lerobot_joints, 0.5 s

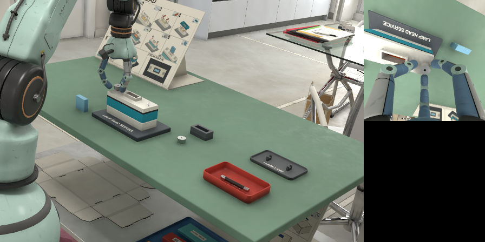R joints -29 32 88 -6 52 -47, 468 266 82, 1 0 -100, 19 98 0, 33, tips 0 -25 147, 21 12 146, -21 12 146. Torso joints 230. Base. Camera -503 -867 629, 68 61 -40, 70 -71 10
{"j1.pos": -28.9, "j2.pos": 31.5, "j3.pos": 87.7, "j4.pos": -6.1, "j5.pos": 51.9, "j6.pos": -47.0, "grip.pos": 23, "thumb_x.pos": 0.0, "thumb_y.pos": -24.5, "thumb_z.pos": 146.7, "index_x.pos": 21.3, "index_y.pos": 12.1, "index_z.pos": 146.3, "middle_x.pos": -21.4, "middle_y.pos": 12.4, "middle_z.pos": 146.3, "t1.pos": 229.8, "forward.pos": 0.0, "left.pos": 0.0, "turn_left.pos": 0.0}

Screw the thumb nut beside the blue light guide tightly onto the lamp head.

{"j1.pos": -29.1, "j2.pos": 31.6, "j3.pos": 87.5, "j4.pos": -6.4, "j5.pos": 52.2, "j6.pos": -114.8, "grip.pos": 23, "thumb_x.pos": 0.0, "thumb_y.pos": -24.4, "thumb_z.pos": 146.7, "index_x.pos": 21.7, "index_y.pos": 12.8, "index_z.pos": 146.2, "middle_x.pos": -21.8, "middle_y.pos": 12.4, "middle_z.pos": 146.9, "t1.pos": 229.7, "forward.pos": -0.1, "left.pos": -0.2, "turn_left.pos": 0.0}
